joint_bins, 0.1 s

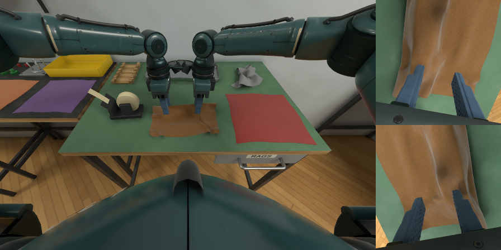R joints 104 16 -109 80 114 -78 -31, 487 -36 882, -11 7 -99, 99 0 -11, 40. L joints 107 23 -113 86 115 -76 -34, 482 79 883, -10 -7 -99, -99 1 10, 40. Torso joints 303. Base. Head 0 50. Camera 107 0 1227, 64 0 -77, 0 -100 0

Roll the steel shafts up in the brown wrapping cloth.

130 133 127 141 122 134 135 79 130 132 126 140 122 133 136 79 128 128 128 128 128 128
